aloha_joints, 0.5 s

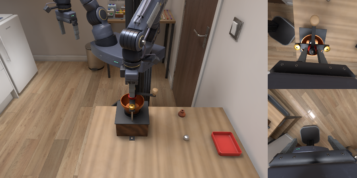R joints -4 17 33 106 -26 74 47, 367 -87 1129, 0 0 -100, 0 -100 0, 110. L joints 24 23 5 93 -24 59 -63, 448 401 1026, 0 0 -100, 81 59 0, 34. Torso joints 584. Base. Camera 924 778 1500, -63 -49 -61, -61 79 0
[0.425, 0.402, 0.081, 1.616, -0.421, 1.038, -1.097, 0.31, -0.064, 0.301, 0.568, 1.851, -0.461, 1.283, 0.816, 1.00, 0.584, 0.000, 0.000, 0.000]

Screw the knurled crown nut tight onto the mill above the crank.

[0.420, 0.354, 0.085, 1.571, -0.399, 1.130, -1.105, 0.31, -0.064, 0.301, 0.568, 1.851, -0.461, 1.283, 0.817, 1.00, 0.584, 0.000, 0.000, 0.000]
